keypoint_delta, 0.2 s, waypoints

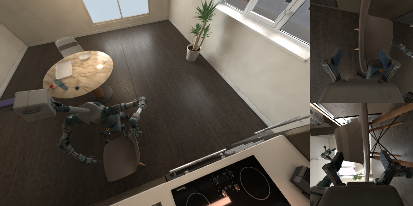R -786 1505 31, 100 0 -10, 1 100 4, 96. L -238 1077 235, -5 88 -47, -91 -23 -33, 96. Base. Camera 1948, -3 86 51, 100 4 0

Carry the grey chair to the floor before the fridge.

R500501501499498506500499501 L499499499501502502501500502 B500500500
